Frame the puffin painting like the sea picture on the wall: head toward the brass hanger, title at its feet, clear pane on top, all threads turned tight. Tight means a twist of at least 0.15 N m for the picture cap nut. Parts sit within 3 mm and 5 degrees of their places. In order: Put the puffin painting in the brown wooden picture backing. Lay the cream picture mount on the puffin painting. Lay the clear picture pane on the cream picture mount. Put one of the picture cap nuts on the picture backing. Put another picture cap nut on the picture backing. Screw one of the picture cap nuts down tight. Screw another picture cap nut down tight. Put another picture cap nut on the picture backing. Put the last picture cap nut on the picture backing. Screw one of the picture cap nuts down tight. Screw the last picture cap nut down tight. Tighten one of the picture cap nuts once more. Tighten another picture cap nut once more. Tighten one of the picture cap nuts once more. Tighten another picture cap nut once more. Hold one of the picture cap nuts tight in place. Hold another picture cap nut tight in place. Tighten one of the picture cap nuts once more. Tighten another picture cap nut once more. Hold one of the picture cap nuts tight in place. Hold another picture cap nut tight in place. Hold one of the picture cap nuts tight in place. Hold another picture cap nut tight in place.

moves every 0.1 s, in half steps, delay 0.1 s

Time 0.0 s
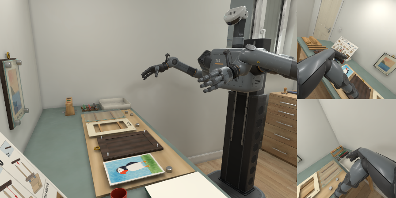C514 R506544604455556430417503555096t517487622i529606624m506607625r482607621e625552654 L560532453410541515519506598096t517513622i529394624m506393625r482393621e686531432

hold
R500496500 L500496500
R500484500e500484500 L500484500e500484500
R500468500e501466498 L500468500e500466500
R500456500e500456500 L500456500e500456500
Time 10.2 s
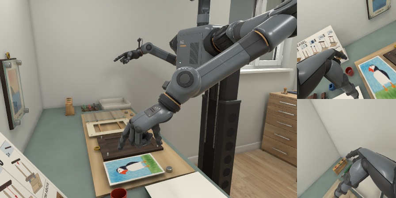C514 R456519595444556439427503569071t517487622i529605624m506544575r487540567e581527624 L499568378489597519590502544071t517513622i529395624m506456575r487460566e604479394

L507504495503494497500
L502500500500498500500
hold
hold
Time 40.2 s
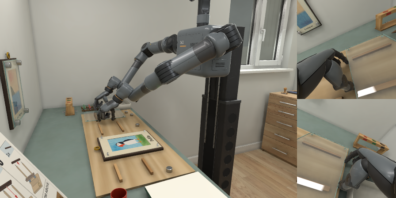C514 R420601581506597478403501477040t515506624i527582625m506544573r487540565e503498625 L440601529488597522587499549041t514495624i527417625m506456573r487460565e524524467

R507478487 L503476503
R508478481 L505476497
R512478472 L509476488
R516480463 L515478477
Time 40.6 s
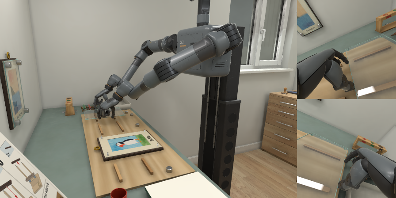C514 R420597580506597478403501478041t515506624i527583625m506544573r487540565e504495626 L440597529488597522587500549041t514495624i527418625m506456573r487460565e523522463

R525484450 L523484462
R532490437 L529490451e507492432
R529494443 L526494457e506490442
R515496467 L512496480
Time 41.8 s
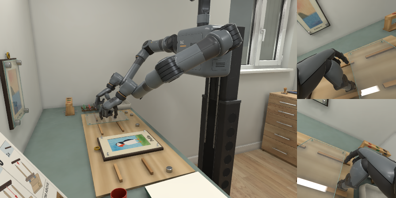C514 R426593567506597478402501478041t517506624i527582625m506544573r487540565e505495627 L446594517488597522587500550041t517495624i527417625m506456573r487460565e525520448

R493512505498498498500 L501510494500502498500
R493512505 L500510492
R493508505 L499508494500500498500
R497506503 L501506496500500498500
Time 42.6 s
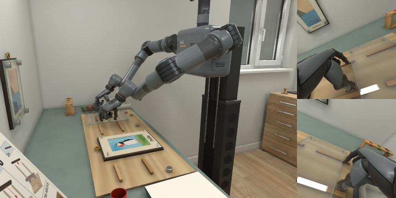C514 R425596569507597478403502476041t517506624i527582625m506544573r487540565e504496626 L446596515490597522587498549041t517495624i527417625m506456573r487460565e525521447

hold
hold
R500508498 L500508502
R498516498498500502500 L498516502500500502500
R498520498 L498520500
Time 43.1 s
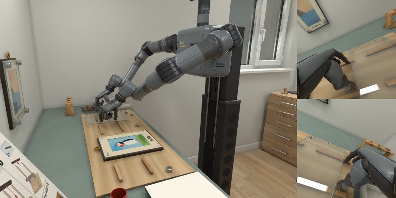C514 R425598569507597477403502476041t517506624i527582625m506544573r487540565e504497625 L446597516490597522587498549041t517495624i527417625m506456573r487460565e525521447

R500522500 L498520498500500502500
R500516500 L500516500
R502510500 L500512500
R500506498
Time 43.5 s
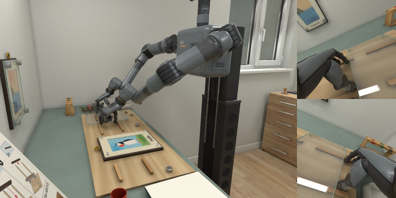C514 R424602569507597477403501477041t517506624i527582625m506544573r487540565e504501625 L446601515489597522587499549041t517495624i527417625m506456573r487460565e526524449

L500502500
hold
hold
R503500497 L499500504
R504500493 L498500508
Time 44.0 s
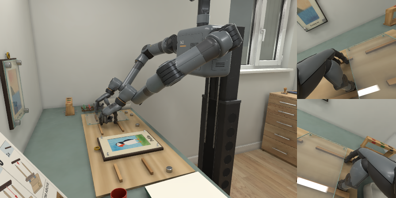C514 R424602568507597477403501477041t517506624i527582625m506544573r487540565e504502625 L446602516489597522587499549041t517495624i527417625m506456573r487460565e526524450

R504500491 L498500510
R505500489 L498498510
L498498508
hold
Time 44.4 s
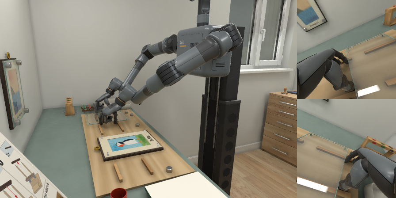C514 R425602568506597477403501477040t515506624i527582625m506544573r487540565e504503625 L445602517489597521587499549041t515495624i527417625m506456573r487460565e526524451

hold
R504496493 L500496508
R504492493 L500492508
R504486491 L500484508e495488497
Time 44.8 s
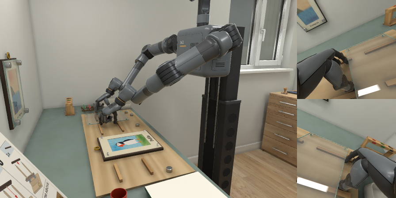C514 R425602568506597477403501477040t515506624i527582625m506544573r487540565e504502625 L445602517489597521587499549041t514494624i527417625m506456573r487460565e526524451

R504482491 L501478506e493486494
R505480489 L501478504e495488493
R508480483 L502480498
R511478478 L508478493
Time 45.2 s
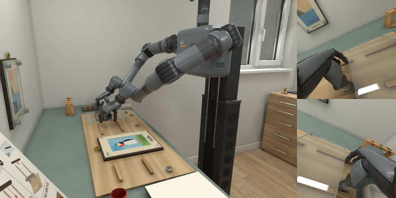C514 R425599567506597477403501477040t515506624i527582625m506544573r487540565e504500626 L445599516489597521587499549041t514494624i527417625m506456573r487460565e525522450

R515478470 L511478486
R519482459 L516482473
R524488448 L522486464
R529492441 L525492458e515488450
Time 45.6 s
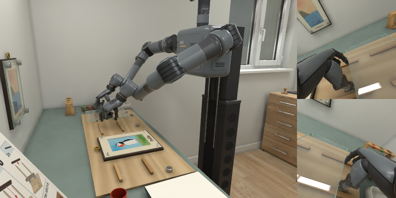C514 R428595561506597477403501477040t515506624i527582625m506544573r487540565e505497626 L448594510488597521587500549041t514494624i527417625m506456573r487460565e526520443

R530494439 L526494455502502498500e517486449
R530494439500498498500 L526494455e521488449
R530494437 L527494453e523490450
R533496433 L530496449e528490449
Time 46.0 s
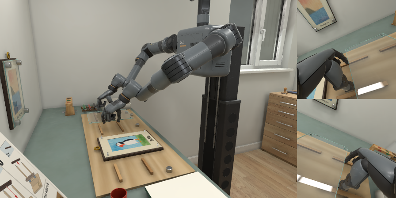C514 R433594550507597478403502477040t515506624i527582625m506544573r487540565e504500625 L454593499489597522587499549041t514494624i527417625m506456573r487460565e530518432

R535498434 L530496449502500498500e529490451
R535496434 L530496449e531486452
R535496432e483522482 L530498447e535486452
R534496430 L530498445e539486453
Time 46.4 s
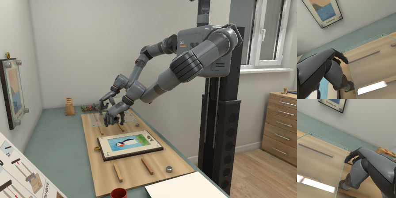C514 R439594539507597478403502477040t515506624i527582625m506544573r487540565e502505623 L459593488489597522587498549041t514494624i527417625m506456573r487460565e537516420

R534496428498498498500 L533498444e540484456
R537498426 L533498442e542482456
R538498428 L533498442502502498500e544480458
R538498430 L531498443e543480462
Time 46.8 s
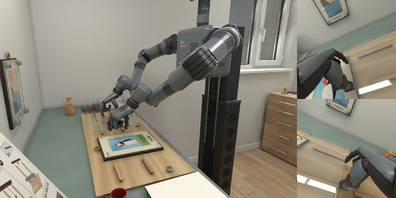C514 R447594523508597478403503477040t515506624i527582625m506544573r487540565e498510618 L467593473490597522587498549041t514494624i527417625m506456573r487460565e546512410

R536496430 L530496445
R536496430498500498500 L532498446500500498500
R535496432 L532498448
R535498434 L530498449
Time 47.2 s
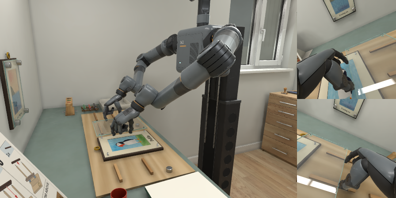C514 R454594510509597478403504477040t515506624i527582625m506544573r487540565e495518611 L474593459490597522587497549041t514494624i527417625m506456573r487460565e556508402

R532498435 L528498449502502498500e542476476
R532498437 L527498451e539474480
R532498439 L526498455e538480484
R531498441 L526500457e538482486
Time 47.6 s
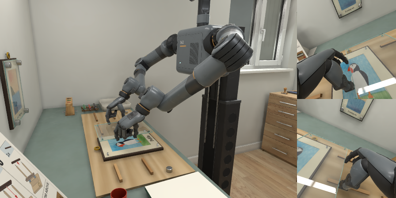C514 R460594498509597478403504477040t515506624i527582625m506544573r487540565e493525602 L480593447491597522587496549041t514494624i527417625m506456573r487460565e566503397

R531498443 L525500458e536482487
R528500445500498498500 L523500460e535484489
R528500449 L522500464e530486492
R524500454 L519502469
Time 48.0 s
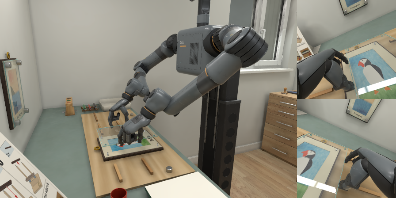C514 R465594487509597479403505477040t515506624i527582625m506544573r487540565e491531593 L485594436491597522587497549041t514494624i527417625m506456573r487460565e574500394

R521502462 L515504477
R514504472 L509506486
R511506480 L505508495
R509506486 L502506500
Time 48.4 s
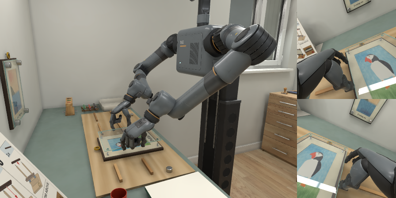C514 R468595481509597479403505477040t515506624i527582625m506544573r487540565e491534587 L489595430491597522587496549041t514494624i527417625m506456573r487460565e579498393

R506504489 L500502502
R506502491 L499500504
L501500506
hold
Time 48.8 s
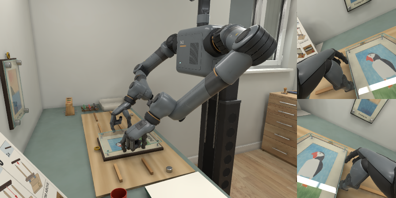C514 R469597480509597479403505477040t515506624i527582625m506544573r487540565e492535585 L489596429491597522587496549041t514494624i527417625m506456573r487460565e580498393

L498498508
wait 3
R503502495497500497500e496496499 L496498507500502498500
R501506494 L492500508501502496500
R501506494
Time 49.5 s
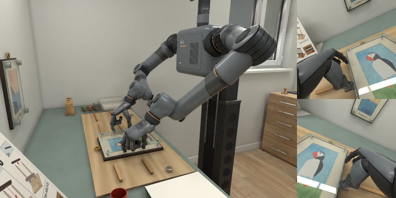C514 R469597480510597478403505477040t515506624i527582625m506544573r487540565e491535585 L489596429492597522587496549041t514494624i527417625m506456573r487460565e580498393

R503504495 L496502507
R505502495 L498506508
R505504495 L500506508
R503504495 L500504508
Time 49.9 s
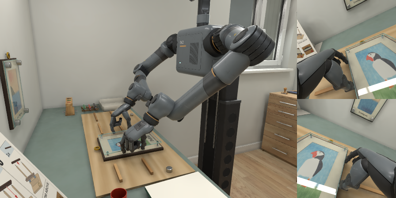C514 R468599480510597478403505477040t515506624i527582625m506544573r487540565e492535585 L488597429493597522587495549041t514494624i527417625m506456573r487460565e578499393

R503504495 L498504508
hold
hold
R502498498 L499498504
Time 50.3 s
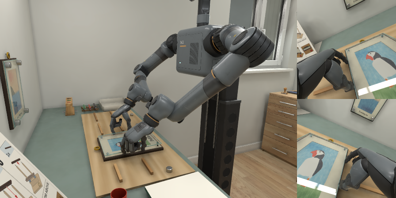C514 R468600480510597478403505477040t515506624i527582625m506544573r487540565e492535585 L488599429493597522587495549041t514494624i527417625m506456573r487460565e578500393

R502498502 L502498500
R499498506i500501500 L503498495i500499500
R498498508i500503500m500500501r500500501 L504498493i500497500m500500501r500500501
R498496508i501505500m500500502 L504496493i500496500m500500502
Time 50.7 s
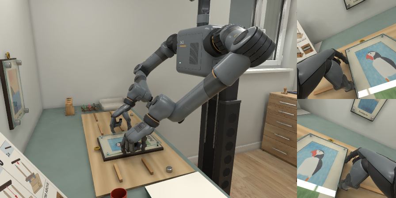C514 R468600480511597478403505477041t516506624i527582625m506544573r487540565e492535586 L489598428493597523587495548041t516495624i527417625m506456573r487460565e579499393

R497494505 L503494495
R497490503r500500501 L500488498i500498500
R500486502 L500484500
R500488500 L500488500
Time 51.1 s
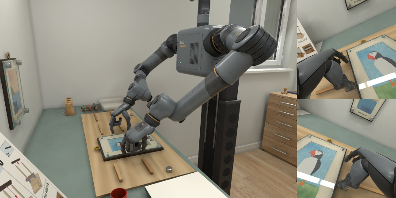C514 R468598482511597477403505477043t517505624i527587625m506544575r487540566e492534587 L489597427493597523587495548043t517495624i527413625m506456575r487460566e580498393

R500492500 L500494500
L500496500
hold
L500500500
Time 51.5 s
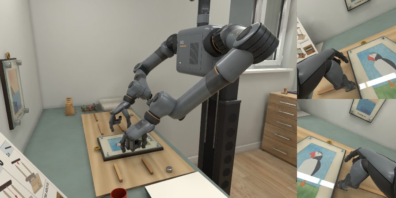C514 R468596482511597477403505477043t517505624i527587625m506544575r487540567e492534588 L489595427493597523587495548043t517495624i527413625m506456575r487460566e580497393

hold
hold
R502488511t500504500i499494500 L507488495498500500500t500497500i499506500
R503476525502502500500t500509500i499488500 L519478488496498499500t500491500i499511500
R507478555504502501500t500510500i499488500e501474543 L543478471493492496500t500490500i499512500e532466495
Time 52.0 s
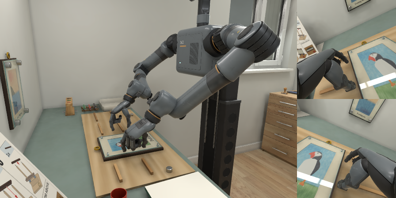C514 R468595483511597478403505477040t517507624i527584625m506544575r487540567e492533589 L490593426493597522587495549041t517493624i527416625m506456575r487460566e581496393

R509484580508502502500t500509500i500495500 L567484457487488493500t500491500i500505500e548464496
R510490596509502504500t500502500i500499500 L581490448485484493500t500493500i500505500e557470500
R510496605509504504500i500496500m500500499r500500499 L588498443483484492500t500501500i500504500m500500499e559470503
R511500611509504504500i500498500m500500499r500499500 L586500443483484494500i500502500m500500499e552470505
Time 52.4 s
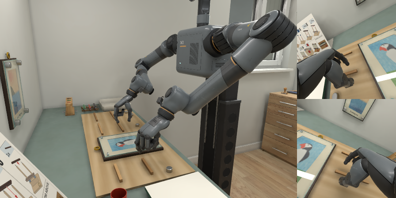C514 R470591502508598483402504479027t517516624i526576625m506544575r487540567e493527602 L505591416496599512582496558025t517483624i526426625m506456575r487460566e591489392

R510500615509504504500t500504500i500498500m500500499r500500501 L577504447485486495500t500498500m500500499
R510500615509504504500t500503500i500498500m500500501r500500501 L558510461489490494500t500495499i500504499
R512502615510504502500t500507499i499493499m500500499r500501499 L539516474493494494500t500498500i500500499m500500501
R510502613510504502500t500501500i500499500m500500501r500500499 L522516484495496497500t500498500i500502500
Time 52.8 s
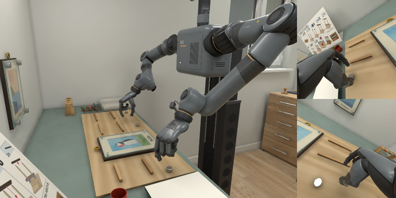C514 R472591527504599490402502483024t517518624i526572625m506544575r487540567e502514619 L520592405499600502576499565022t517481624i526429625m506456574r487460566e601484393

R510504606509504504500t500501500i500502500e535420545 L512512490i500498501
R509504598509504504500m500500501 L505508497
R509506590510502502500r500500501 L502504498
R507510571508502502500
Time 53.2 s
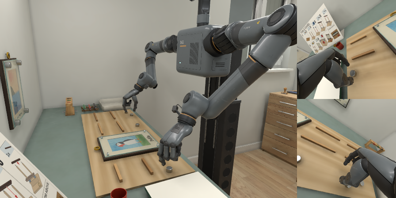C514 R474592550501600496401501486022t517519624i526572625m506544575r487540566e510497630 L523595403500600500575500566022t517481624i526428625m506456575r487460566e602485393

R503514550
R502514529502502500500
R501512515
R501510506502500500500
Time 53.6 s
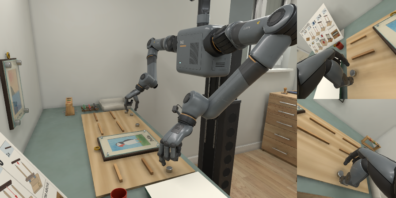C514 R475595560500600499401500487022t517519624i526573625m506544575r487540567e514490632 L523595403500600500575500566022t517481624i526428625m506456575r487460566e602485393

hold
hold
hold
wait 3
R500506500 L498508500
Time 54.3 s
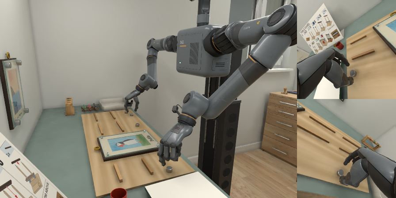C514 R475596561500600500401500487022t517519624i526573625m506544575r487540567e514491632 L523595403500600500575500566022t517481624i526428625m506456575r487460566e602485393

R500514500 L498514498
R500520500 L498520498
R500522500t500504500i500498500 L500524500t500497500i500504500
R502520500t500503500i500499500 L500522500i500504499m500500499
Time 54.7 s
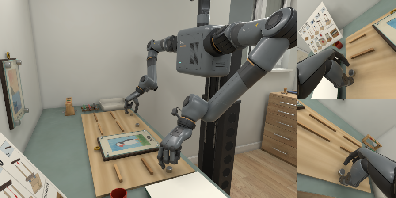C514 R475599561500600500401500487022t517519624i526573625m506544575r487540567e514494632 L522598403500600500575500566022t517480624i526428625m506456575r487460566e600487393

R502516502t500507499i499495499m500500498r500500498 L500518500t500492499i499508499m500500497r500500498
R500512500t500504500i500496500m500500499r500500499 L500512500t500496500i500505500m500500499r500500501
R500508500t500504500i499492500m500500501 L500506500t500496500m500500501r500500501
Rt500503500i499492500m500500501r500500501 L500502500t500497500i500504500
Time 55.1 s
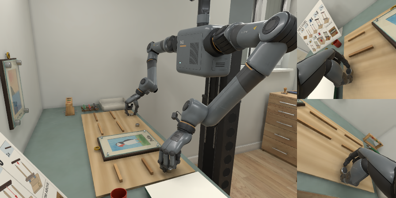C514 R475602561500600500401500487014t517525623i526569624m506544574r487540566e514497632 L523602403500600500575500566013t517475623i525435625m506456573r487460565e599490393

Rt500504500i500496500 Lt500496500
Rt500504500i500497500 Lt500496500
Rt500502500 Lt500497499i500503499
Rt501505498i500493498m500500498r500500498 Lt501494498i500507498m500500498r500500498
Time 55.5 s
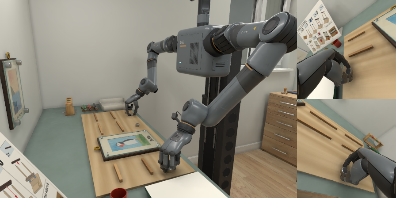C514 R475602561500600500401500487009t517528624i525563625m506544575r487540567e514497632 L523602403500600500575500566009t517472624i525437625m506456575r487460567e599490393

R500498500t501510497i499489496m500500497r500500497 Lt501490497i499511496m500500497r500500497
R500492500m500500497 L500492500
R500486500t501511498i499490497m500500497r500500497 L500484500t502489498i499511497m500500497r500500497
R500476500m500500497r500500497 L500476500m500500497r500500497
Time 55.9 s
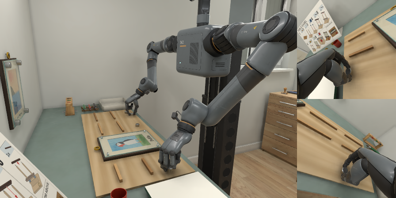C514 R475601561500600500401500487007t516528623i525561624m506544572r487540564e514497632 L522601403500600500575500566007t516471623i525439624m506456572r487460564e599489393

R499468496m500500497r500500497 L499468504m500500497r500500497
R491464474500498500500t503510497m500500497r500500497 L495462521m500500497r500500497
R483464447500494500500 L491462541500502500500
R476474423500492500500i499489496m500500497r500501497 L484474564500504500500m500500497r500499497
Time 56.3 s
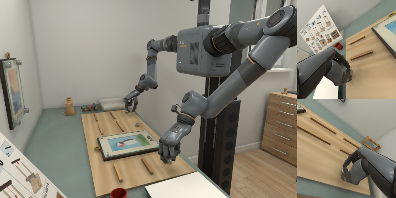C514 R475595558500600500401500486007t515529623i525562625m506544569r487540561e513493632 L522595405500600500575500566007t516471623i525439625m506456569r487460561e601486393

R473486408500492500500e458560468 L480488582500506500500e466520495
R471494399500490500500m500500497r500501498 L480498594500508500500m500500497r500499498e453532492
R468496395500490500500 L477500597500508500500e450542495
R469498391500490500500 L480502594500506500500e445546498
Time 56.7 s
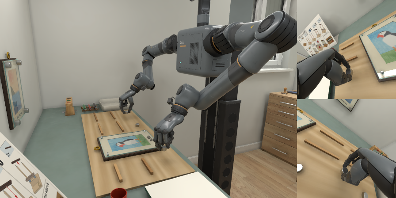C514 R468592536501600500402501479007t516529623i525561624m506544565r487542557e505505625 L518591425500600500578500562007t516471623i525439625m506456565r487458557e595489392

R469498387500490502500i499490497m500501499r500501499 L482502584500506500500m500499499r500499499e442544504
R468498385500490502500 L486506566
R466498382500490500500 L490508547502504500500
R468498385500490500500 L494508527
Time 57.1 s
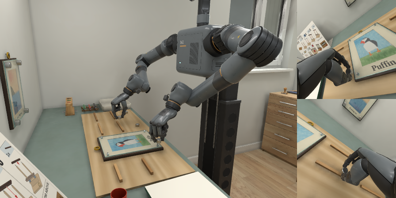C514 R460592511501600500404501471008t516529623i525561625m506545564r486543556e494519608 L514592442500600500581500559007t516471623i525439625m506455564r486457557e583499393

R469498387500490502500e463526406 L497508514
R470498393498490502500e469516407 L500506508
R471498399498490502500e478512411
R473500406498492502500e484508415
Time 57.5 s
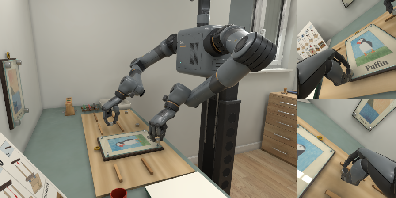C514 R453592486501600500407501464008t516529623i525561625m506545564r486543556e486526587 L514593445500600500581500559008t516471624i525438625m506455564r486457556e580503394

R476502415500492502500 L500500500t504489497
R480504430500494500500
R485504448498494500500
R490506469t504510498i499489496
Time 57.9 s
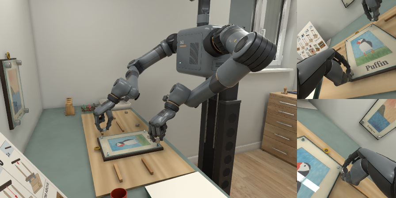C514 R449592469501600501409501459008t516529623i525561625m506545564r486543556e483527569 L514593444500600500581500558008t517471624i525438625m506455564r486457556e580503394

R495508487
R497506495
R498502498
R500502498 L500500500
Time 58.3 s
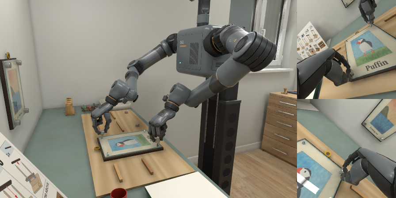C514 R447594465500600500409500458008t517528623i525561624m506545564r486543556e484528564 L514593445500600500581500558008t517471624i525438625m506455564r486457556e580503394

R500500500
R500500500500498500500
hold
hold
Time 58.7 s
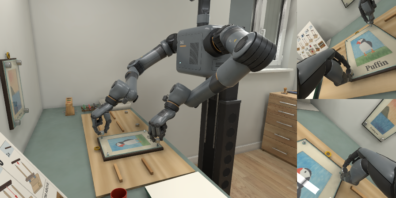C514 R447594465500600500410500457008t517528623i525561624m506545564r486543556e484528564 L514593444500600500581500558008t517471624i525438625m506455564r486457556e580503394

R498500502 L502502500
R498502502
R498504500 L502504500
R500506500 L500506500
R500506500 L500506498
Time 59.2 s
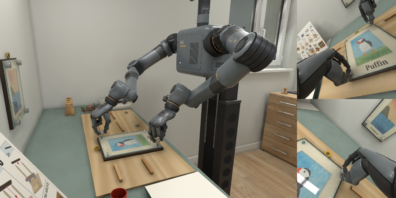C514 R447594465500600500410500457008t517528623i525561624m506545564r486543556e484528564 L514594445500600500581500558008t517471624i525438625m506455564r486457556e580503394

R500504500 L500504500
R500504500 L502504500
R500506500 L502506500
R500508500 L500506500
